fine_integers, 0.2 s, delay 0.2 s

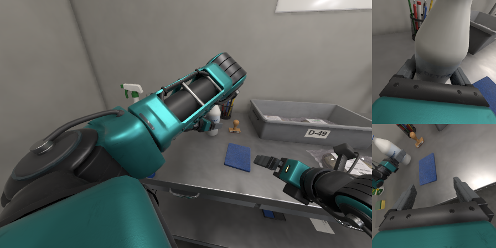R 454 142 107, 46 65 -61, 51 -75 -41, 94. L 563 494 66, 95 7 -32, 8 -100 0, 75. Camera 92 75 416, 49 71 -51, 82 -57 0
45383,14202,10651,-23318,-4780,-8580,9400,56276,49411,6621,-25087,-909,-18084,7548

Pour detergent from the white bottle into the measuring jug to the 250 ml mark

45334,14164,10703,-23312,-4780,-8590,9400,55758,56015,11226,-24693,-2168,-17660,6569
